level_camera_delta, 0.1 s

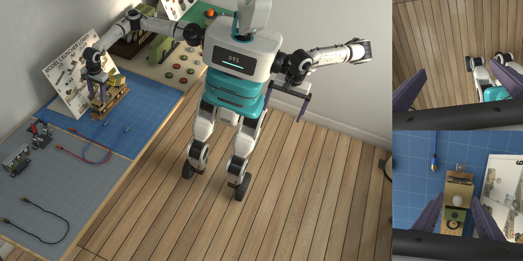R -384 1298 1374, 0 100 -1, -91 0 42, 56. L 431 1007 1045, 0 100 0, -91 0 41, 128. Base. Camera 2191, 6 74 67, 100 -9 0

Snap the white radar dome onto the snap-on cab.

R500467500500500500540 L500500500 B500500500
